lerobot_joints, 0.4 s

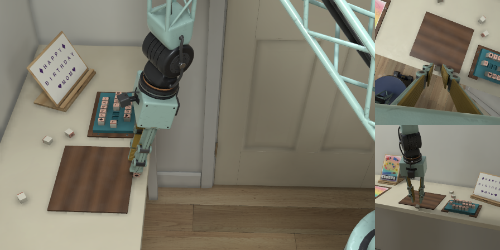R joints 47 50 123 95 13 27, 543 -440 63, 25 6 -97, 20 -98 0, 29. Torso joints 244. Base. Camera 406 424 1035, 1 -71 -70, -100 -2 1
{"j1.pos": 47.0, "j2.pos": 50.3, "j3.pos": 123.1, "j4.pos": 94.8, "j5.pos": 12.9, "j6.pos": 27.1, "grip.pos": 16, "t1.pos": 243.6, "forward.pos": 0.0, "left.pos": 0.0, "turn_left.pos": 0.0}

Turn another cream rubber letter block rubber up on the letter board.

{"j1.pos": 46.2, "j2.pos": 50.3, "j3.pos": 124.5, "j4.pos": 112.7, "j5.pos": 12.1, "j6.pos": 18.9, "grip.pos": 16, "t1.pos": 243.6, "forward.pos": 0.0, "left.pos": 0.0, "turn_left.pos": 0.0}
